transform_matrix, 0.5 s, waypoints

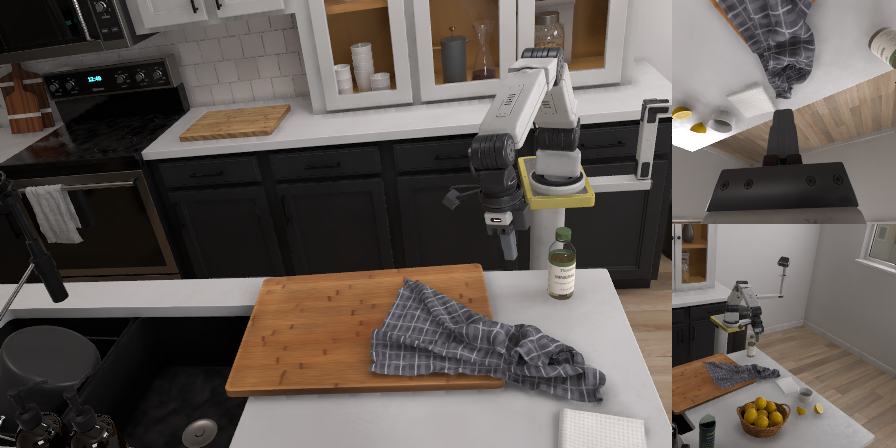R 649 -162 257, 5 13 -99, -92 39 0, 0. Camera 1486 -233 819, -84 -23 -49, -17 97 -16
matrix: -0.390 -0.919 0.052 0.649 -0.910 0.393 0.131 -0.162 -0.141 0.003 -0.990 0.257; gripper: 0.000

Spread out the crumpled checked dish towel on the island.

matrix: -0.086 -0.996 0.014 0.570 -0.986 0.087 0.140 -0.322 -0.141 -0.001 -0.990 0.272
